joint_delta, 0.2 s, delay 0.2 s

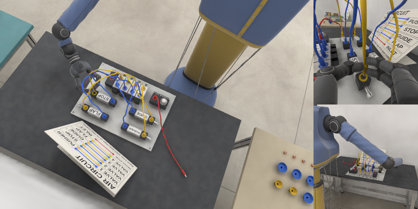R joints 11 56 -20 75 -58 35 101, 711 -472 99, 37 85 -38, 93 -37 6, 3, tips 0 -15 158, 15 7 162, -15 12 160. Torso joints 924. Base. Camera 977 -19 1251, -33 -9 -94, -53 84 10

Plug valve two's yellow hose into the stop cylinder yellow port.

R497495502492504516487497t500513493i500487491m500489494 B500500500
